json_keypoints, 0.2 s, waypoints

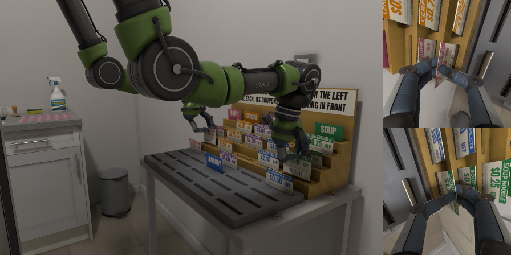R 614 -199 76, 53 15 -83, 85 -9 52, 0, tips 0 6 136, 12 18 147, -12 18 147. L 616 236 75, 53 -15 -83, -85 -9 -52, 0, tips 0 -7 136, 12 -18 147, -12 -18 147. Base. Camera 23 -637 305, 50 84 -20, 86 -51 -1
{"right": {"points": [549.7, -216.4, 175.5, 605.2, -197.6, 70.3, 622.2, -199.5, 80.8], "thumb": [0.0, 5.9, 136.2], "index": [11.5, 17.6, 146.7], "middle": [-11.5, 17.7, 146.9]}, "left": {"points": [552.7, 254.0, 174.9, 607.7, 234.9, 69.5, 624.7, 236.7, 79.9], "thumb": [0.0, -6.8, 136.4], "index": [11.5, -18.1, 146.5], "middle": [-11.5, -18.3, 146.9]}, "base": [0.0, 0.0, 0.000]}

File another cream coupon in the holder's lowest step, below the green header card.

{"right": {"points": [551.8, -217.1, 170.6, 607.3, -198.5, 65.3, 624.3, -200.5, 75.8], "thumb": [0.0, 6.0, 136.3], "index": [11.5, 14.2, 145.3], "middle": [-11.5, 14.6, 145.9]}, "left": {"points": [552.7, 255.2, 168.4, 607.7, 236.0, 63.0, 624.7, 237.8, 73.4], "thumb": [0.0, -7.1, 136.6], "index": [11.5, -13.7, 144.9], "middle": [-11.5, -14.6, 145.8]}, "base": [-0.2, -0.1, 0.000]}
